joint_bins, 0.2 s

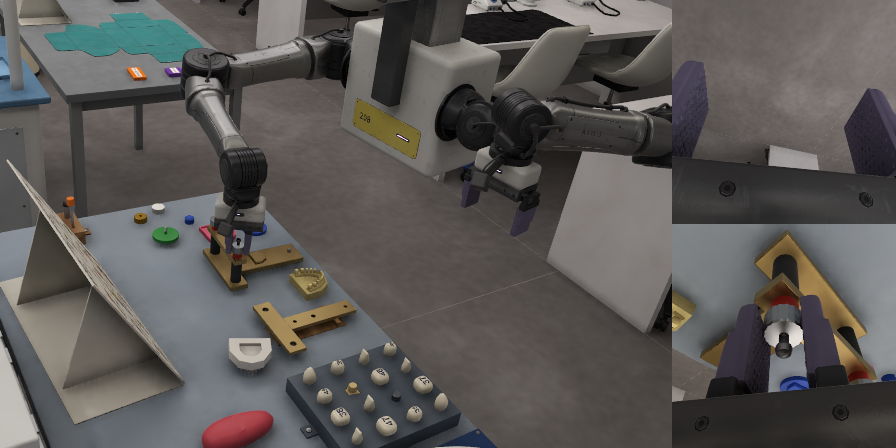R joints 90 8 -99 83 -89 80 -153, 529 45 105, 0 1 -100, 74 -67 -1, 24. L joints 18 109 0 117 115 -98 26, 333 474 346, 0 0 -100, 0 -100 0, 94. Torso joints 340. Base. Camera 1318 1039 948, -63 -58 -52, -73 67 13

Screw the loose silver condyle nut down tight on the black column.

128 128 128 128 127 128 202 1 128 128 128 128 128 128 128 255 128 128 128 128
